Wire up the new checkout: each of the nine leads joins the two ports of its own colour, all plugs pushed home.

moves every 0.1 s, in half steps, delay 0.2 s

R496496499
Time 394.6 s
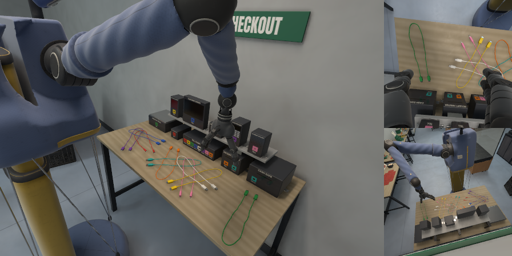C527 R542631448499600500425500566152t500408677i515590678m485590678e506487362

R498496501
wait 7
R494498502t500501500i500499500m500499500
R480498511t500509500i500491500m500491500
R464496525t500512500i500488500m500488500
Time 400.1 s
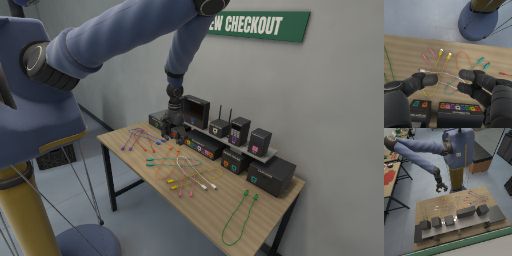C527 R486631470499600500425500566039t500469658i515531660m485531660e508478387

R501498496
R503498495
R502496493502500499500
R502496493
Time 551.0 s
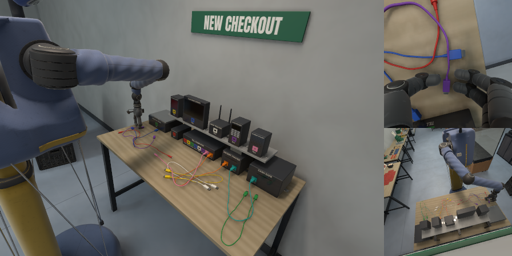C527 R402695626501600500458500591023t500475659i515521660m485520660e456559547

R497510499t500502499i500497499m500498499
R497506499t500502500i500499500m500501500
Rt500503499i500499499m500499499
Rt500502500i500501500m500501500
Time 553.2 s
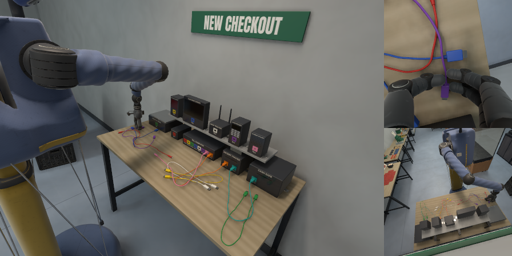C527 R402697627500600500459500591003t500484659i515507660m485513660e456560547

R497486499
R497480499
R497476499
R497474499
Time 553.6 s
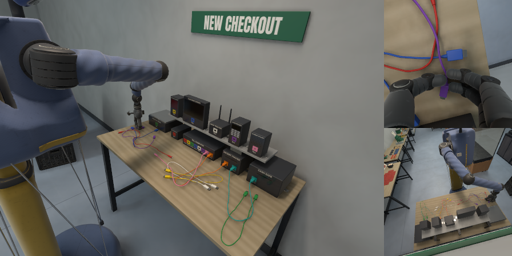C527 R402696627500600500459500591001t500486658i515505659m485512660e456559547

R497474499
R500482500
hold
hold
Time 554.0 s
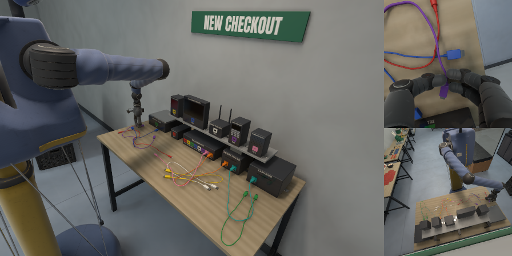C527 R402691627500600500458500591000t500486658i515505659m485512660e458556546

R497498499
hold
hold
R498478488500490500500
R499456473498480501500e519464494
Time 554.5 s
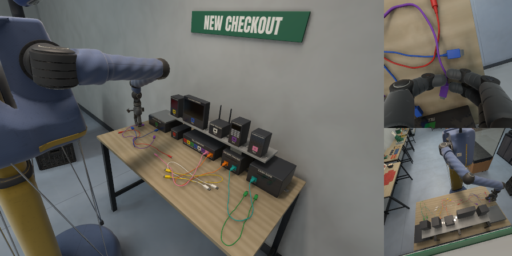C527 R402691627500600500459500591000t500486658i515505659m485512660e458556546

R502434461498476501500e530446488
R501420451500476500500e538434481
R502406442500476500500
R504394435500476500500
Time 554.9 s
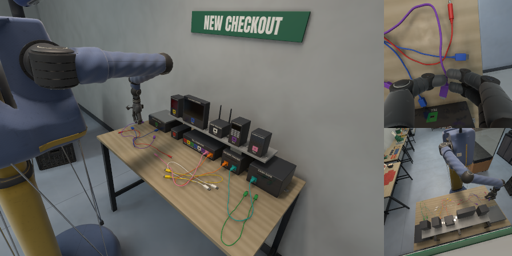C527 R403678619500600500444500583000t500486658i515505659m485512660e465545543

R503390434503476503500
R504386435509478508500e571424436
R504386435511478509500e573428427
R504386437511476509500e566432425
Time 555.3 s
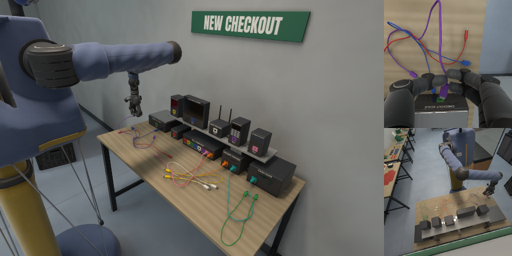C527 R404655605498600505431495572000t500486658i515505659m485512660e479527532

R502384442511476509500e561434423
R502382449513476508500e559436417
R501378453515476508500m500496498e554440415
R501376458515476508500e549440412
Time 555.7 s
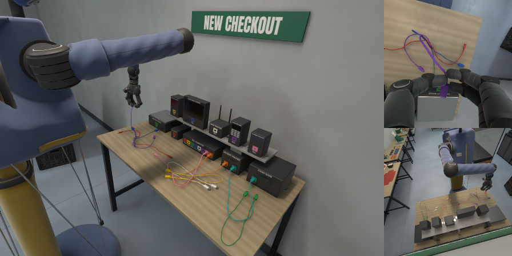C527 R405630593491599514420484557000t500486658i515505659m485512660e493512515

R501374464515478506500e543442414
R501374470516478505500e538446413
R498372475516478505500e536450412
R497372480516478505500e532456413
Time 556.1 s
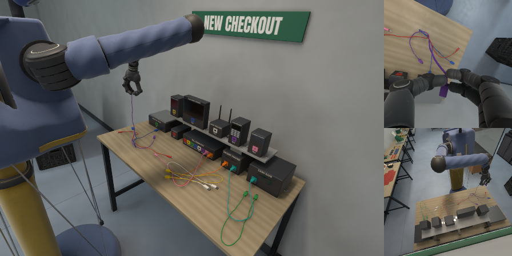C527 R406603585483595525412474540000t500486658i515505659m485512660e502498497

R499372484518478504500e526456413
R499370485520478504500e524460414
R497370486520478504500e521466417
R498374488520478502500e518470420
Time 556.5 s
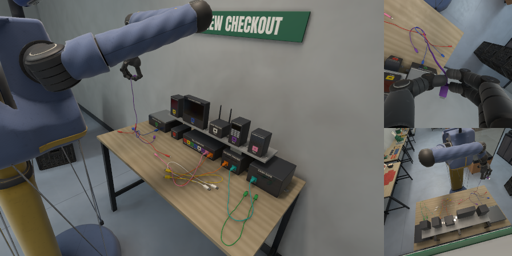C527 R406576581476590535408467521000t500486658i515505659m485512660e507487479

R499382490520478502500t500503499i500498499m500497499e513476426
R497390492519480500500e510480435
R497406492513480496500e503476453
R496416495510480492500e495472466
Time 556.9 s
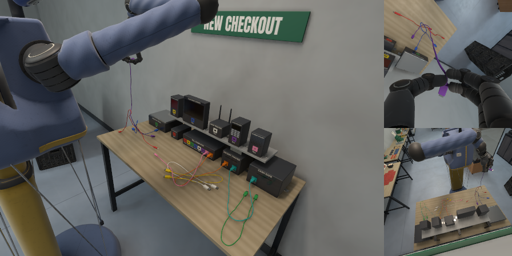C527 R407550579469584544406465501000t500486658i515505659m485512660e509480464

R495428497508480491500i500498499e494472475
R495440497507480489500e493476479
R494448496507480489500e494478481
R496452495507482489500
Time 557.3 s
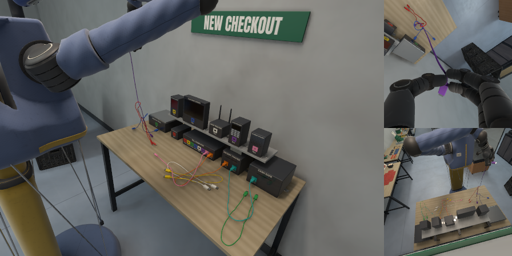C527 R407534578468583544405471484000t500486658i515505660m485512660e507473459

R497456497507482489500
R495462497507480489500
R496464499507480489500
R496466499507482489500
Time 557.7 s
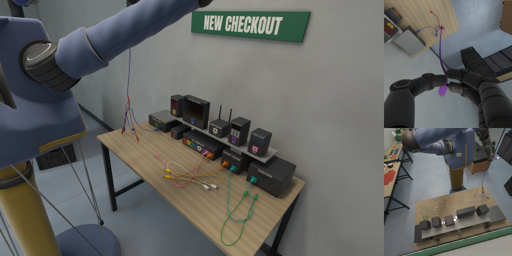C527 R407525577468584544407480469000t500486658i515505660m485512660e505468456

R495470497507482489500
R495474497507482489500
R495484497504488494500
R496494499
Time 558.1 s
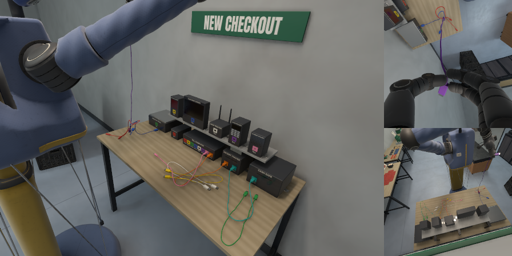C527 R407519577468584544411489456000t500486658i515505660m485512660e503464455

hold
hold
hold
hold
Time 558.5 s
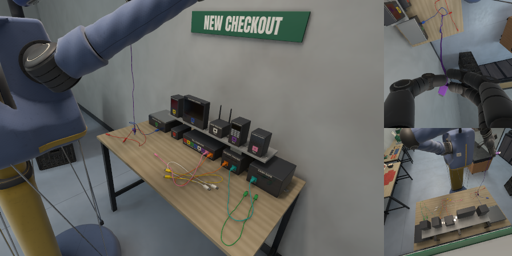C527 R407519577467583544412490454000t500486658i515505660m485512660e503464455

R494498500
R492498501
hold
R494498502
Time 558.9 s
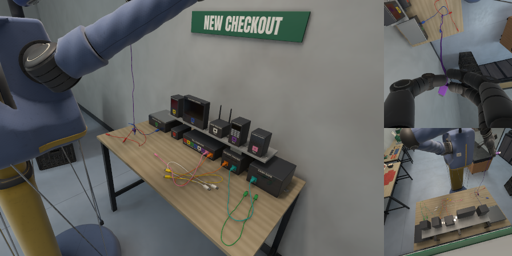C527 R406519577467583544412490454000t500486658i515505660m485512660e503464455

hold
hold
hold
hold
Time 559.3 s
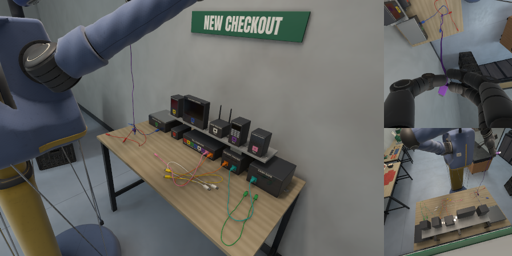C527 R406519577467584544412490454000t500486658i515505660m485512660e503464455

hold
R496498499
hold
R496504493e504502488
R497512484496498501500
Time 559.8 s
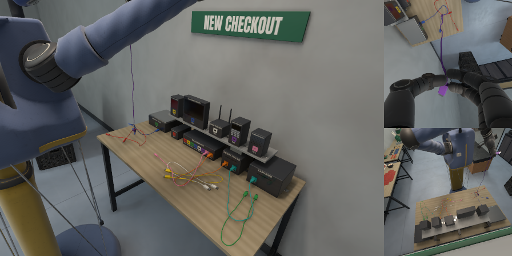C527 R406519577467583544412490454000t500486658i515505660m485512660e503464455

R501522470492498503500
R503534459492498503500
R506544447492498503500
R508550441491498503500
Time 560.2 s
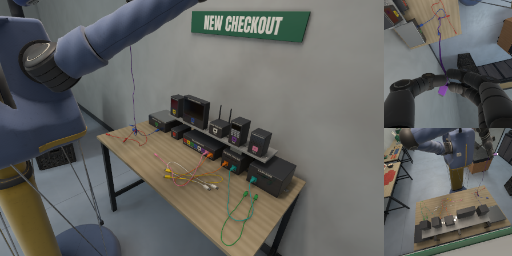C527 R407524571466585541412487454000t500486658i515505660m485512660e505467452

R511556437490498501500i500498499e527536455
R513558437490496501500e527538453
R516558440491496503500e528542451
R521560442491498503500
